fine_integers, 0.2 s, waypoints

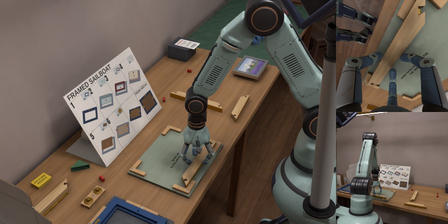R 336 113 43, -4 -1 -100, 100 0 -4, 46, tips 0 -34 147, 24 17 145, -24 17 145. Base. Camera -85 1095 1021, 39 -71 -59, -88 -48 0
33581,11340,4312,-22035,-22144,526,4588,0,-3385,14668,2415,1663,14529,-2437,1688,14548,0,0,0

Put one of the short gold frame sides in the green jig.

33612,9027,7055,-22089,-22288,296,7576,0,-4737,14663,3878,2352,14619,-3900,2370,14636,-18,-10,0
